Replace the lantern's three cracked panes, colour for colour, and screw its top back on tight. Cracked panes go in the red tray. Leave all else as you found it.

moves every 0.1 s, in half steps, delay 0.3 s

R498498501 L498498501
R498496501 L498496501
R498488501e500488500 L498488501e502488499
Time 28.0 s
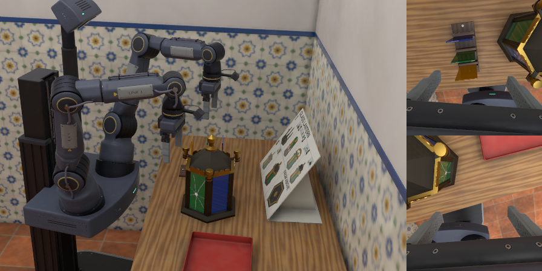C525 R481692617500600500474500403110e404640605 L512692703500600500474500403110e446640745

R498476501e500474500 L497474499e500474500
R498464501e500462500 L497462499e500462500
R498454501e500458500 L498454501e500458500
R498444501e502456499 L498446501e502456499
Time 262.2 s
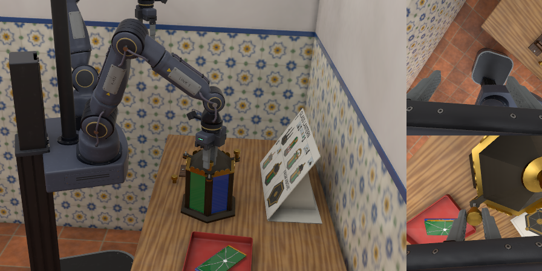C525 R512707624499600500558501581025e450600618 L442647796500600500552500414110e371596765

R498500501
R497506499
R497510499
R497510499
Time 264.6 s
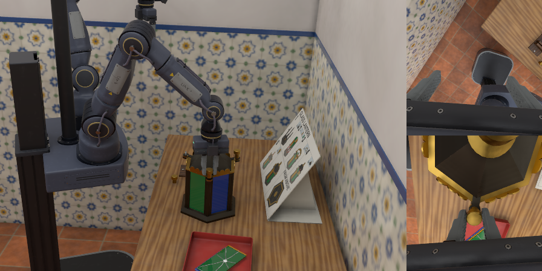C525 R512713624500600500600500505025e454601620 L442647796500600500552500414110e371596765

R497498499500624500500
R497498499498622501500
R497498499498624501500e507496532
R497498499500626500500
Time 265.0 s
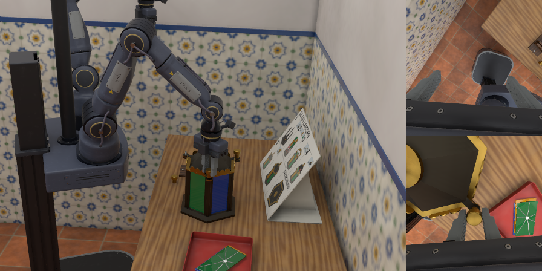C525 R512713624500600501567500426025e455600624 L442647796500600500552500414110e370596765

R497498499500626500500
R497498499500624500500
R497498499500624500500
R497498499500622500500
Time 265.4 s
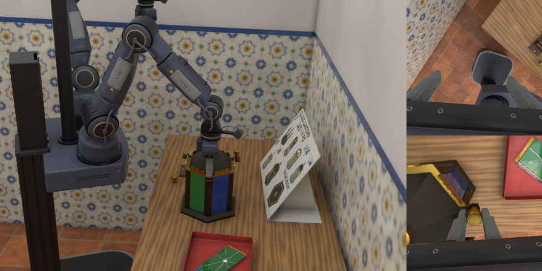C525 R512713624500600500483500401025e456600629 L442647796500600500552500414110e371596765

R497498499500624500500
R497498499500624500500e511504550
R497498499500624500500
R497498499500624500500
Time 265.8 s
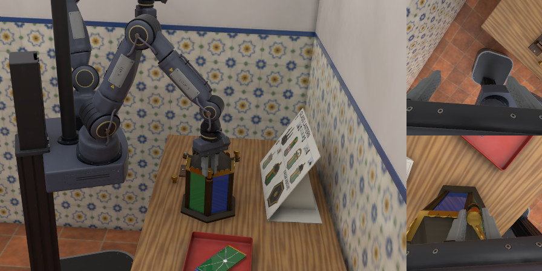C525 R512713624500600500412500452025e457599636 L442647796500600500552500414110e370596765

R497498499500622500500
R497498499498614501510
R498498501498574501500
R498498501500528500500
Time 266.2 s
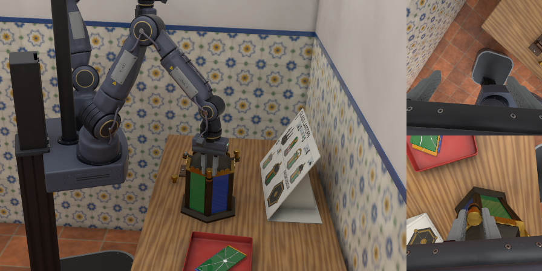C525 R512713624500600500408500538025e459600646 L442647796500600500552500414110e371596765

hold
hold
hold
R497500499500490500500
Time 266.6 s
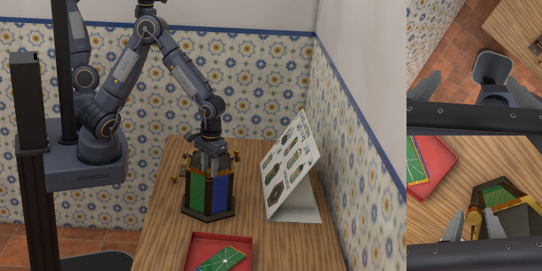C525 R512713624500600500434500575035e461602654 L442647796500600500552500414110e371596765

R497500499500450500500
R497500499500406500500
R498498496500380500500
R499498498500376500500
R500498500500378500500
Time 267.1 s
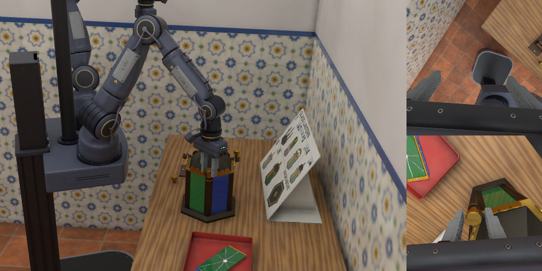C525 R511713624500600500424500564035e461602652 L442647796500600500552500414110e371596765

R500498500500376500500
R497498499500374500500
R497498499500374500500
R497500499500376500500
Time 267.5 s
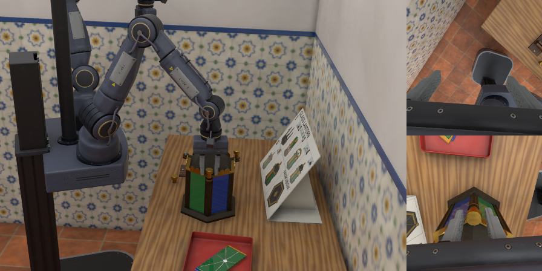C525 R511713624500600500401500483035e458600641 L442647796500600500552500414110e371596765

R499498498500376500500
R497498499500378500500
R498498501500376500500
R498500501500374500500
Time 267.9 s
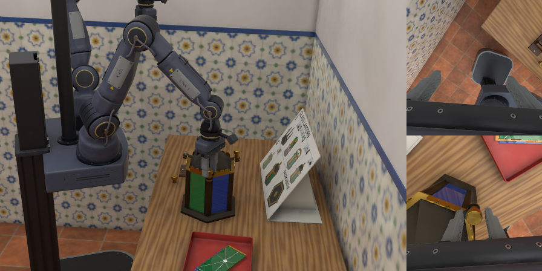C525 R511713624500600500453500412035e456600632 L442647796500600500552500414110e371596765

R497500499500378500500
R497498499501376502500
R497498499501376502500
R500498500500374500500
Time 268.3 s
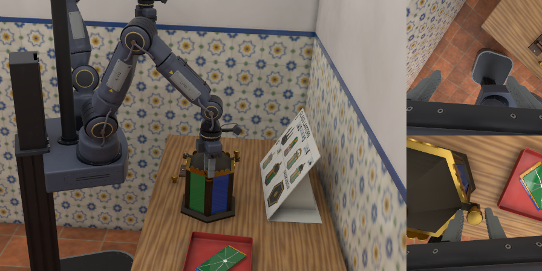C525 R512713624500600500539500408035e455600626 L442647796500600500552500414110e371596765

R498500501500376500500
R497500499500378500500
R497500499502374499500
R497498499502376499500
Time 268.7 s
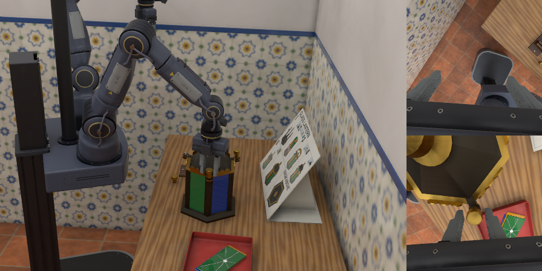C525 R512713624499600500597501474035e454601621 L442647796500600500552500414110e371596765

R497498499500386500500
R497498499500428500500
R498498501500470500500
hold
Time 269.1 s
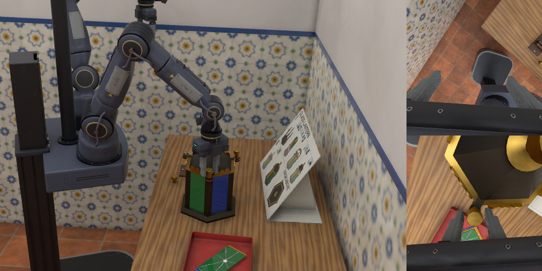C525 R511713624499600500587500550035e454602618 L442647796500600500552500414110e371596765

hold
R499500498499502498485
Re502496508
hold
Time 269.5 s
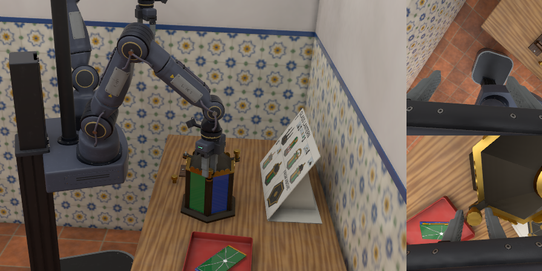C525 R511713624499600500557501582035e454602617 L442647796500600500552500414110e371596765

R498498501
hold
hold
R497498499500508500500
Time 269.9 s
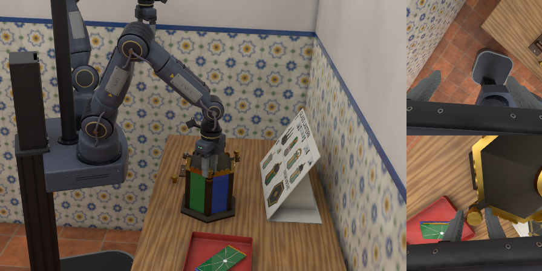C525 R512713624500600499557501582028e454602618 L442647796500600500552500414110e371596765

R497498499500550500500
R497498499502596499500
R497498499502618499500
R497498499500624500500
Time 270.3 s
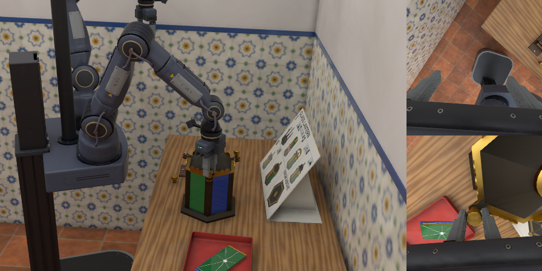C525 R512713624500600499559501581025e454602618 L442647796500600500552500414110e371596765

R497498499500622500500
R497498499500622500500
R497498499500622500500
R497498499500624500500
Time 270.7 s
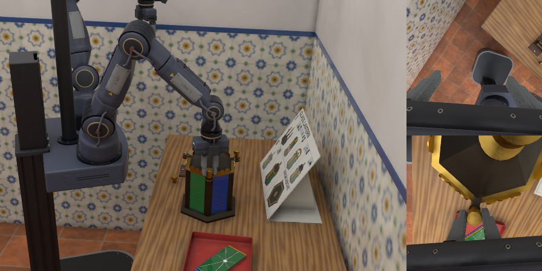C525 R512713624500600500599500516025e454601620 L442647796500600500552500414110e371596765

R497498499500624500500
R497498499500624500500
R497498499500624500500
R497498499500622500500e507496532
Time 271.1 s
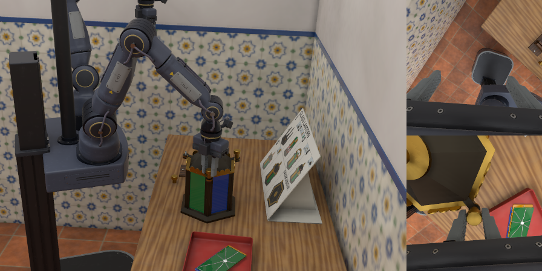C525 R512713624500600500575500434025e455601624 L442647796500600500552500414110e371596765

R497498499500626500500
R497498499500626500500
R497498499500624500500
R497498499500624500500
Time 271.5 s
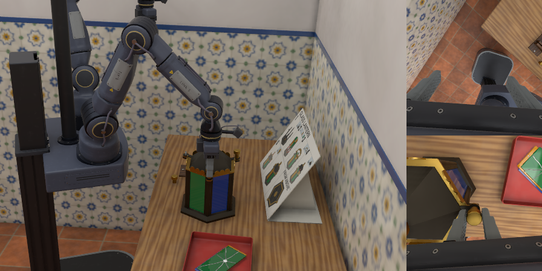C525 R512713624500600500495500400025e456600629 L442647796500600500552500414110e371596765

R497498499500622500500
R497498499500624500500
R497498499500624500500
R497498499500622500500
